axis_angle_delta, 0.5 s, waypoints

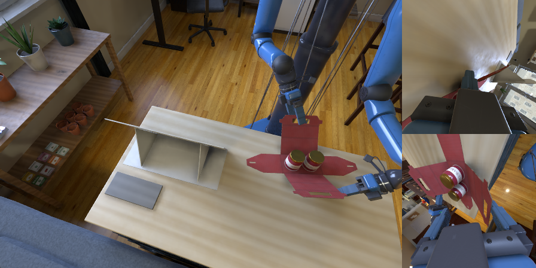R 356 78 137, 29 61 -73, -68 -41 -61, 94. L 541 326 61, 43 -61 -67, 38 -55 74, 0. Base. Camera 1037 71 847, -46 -33 -82, -55 83 -2

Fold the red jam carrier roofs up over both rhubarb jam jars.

right position: 7.6 4.5 5.1; rotation: -0.52 0.85 -0.01 8.9
left position: -4.9 -3.0 3.7; rotation: -0.28 -0.07 -0.96 1.4; gripper: 0.1
base: 0.0 0.0 0.0
